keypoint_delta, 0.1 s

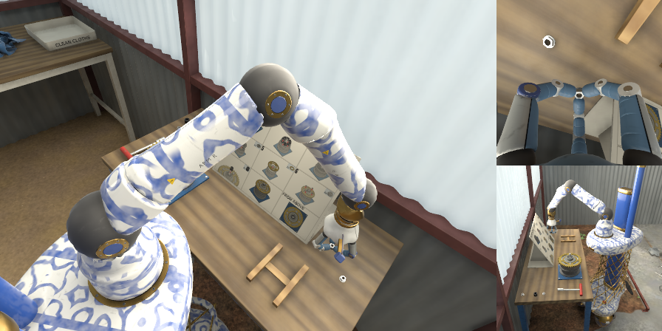R 289 719 388, 5 100 1, -68 2 73, 12, tips 0 -14 132, 13 7 132, -12 7 132. Base. Camera 756, 5 72 69, 100 -7 0

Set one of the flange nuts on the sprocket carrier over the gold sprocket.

R487454490525495519542497502t500502499i496498497m505497497 B500500500
